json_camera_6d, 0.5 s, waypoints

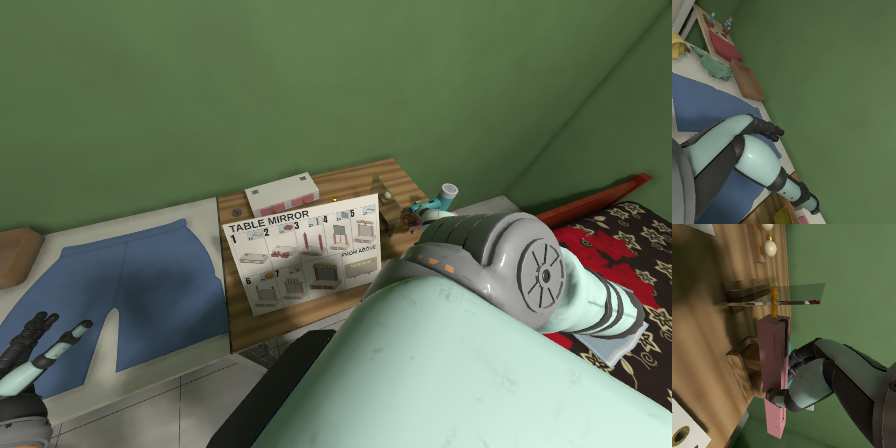R 312 -9 755, 56 30 77, -35 -76 55, 19, tips 13 24 104, 18 55 105, 3 55 105. L -387 140 316, 17 -78 60, 95 -3 -31, 81, tips 13 10 103, 18 -89 104, 3 -89 105. Base. Head -51 50. Camera 712, 4 -62 -79
{"right": {"position": [0.312, -0.009, 0.755], "rotation": [-0.747, 0.580, 0.324, -0.351, -0.758, 0.549], "gripper": 0.019, "thumb": [0.013, 0.024, 0.104], "index": [0.018, 0.055, 0.105], "middle": [0.003, 0.055, 0.105]}, "left": {"position": [-0.387, 0.140, 0.316], "rotation": [-0.255, -0.626, -0.737, 0.951, -0.025, -0.308], "gripper": 0.081, "thumb": [0.013, 0.010, 0.103], "index": [0.018, -0.089, 0.104], "middle": [0.003, -0.089, 0.105]}, "base": [0.000, 0.000, 0.000], "head": [-0.893, 0.877]}

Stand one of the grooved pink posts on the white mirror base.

{"right": {"position": [0.295, -0.117, 0.656], "rotation": [-0.880, 0.439, 0.181, -0.290, -0.799, 0.526], "gripper": 0.004, "thumb": [0.015, 0.043, 0.097], "index": [0.017, 0.043, 0.102], "middle": [0.003, 0.047, 0.103]}, "left": {"position": [-0.387, 0.140, 0.316], "rotation": [-0.256, -0.626, -0.737, 0.951, -0.026, -0.309], "gripper": 0.081, "thumb": [0.013, 0.010, 0.103], "index": [0.018, -0.089, 0.104], "middle": [0.003, -0.089, 0.105]}, "base": [0.000, 0.000, 0.000], "head": [-0.893, 0.877]}
